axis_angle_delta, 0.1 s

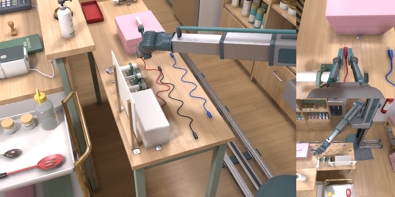R 688 621 59, 67 3 -74, 6 -100 0, 11. Camera -562 936 988, 70 -19 -69, -29 -96 -3

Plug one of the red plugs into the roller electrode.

position: -2.7 -0.6 0.4; rotation: 0.02 0.01 1.00 10.3; gripper: 0.0
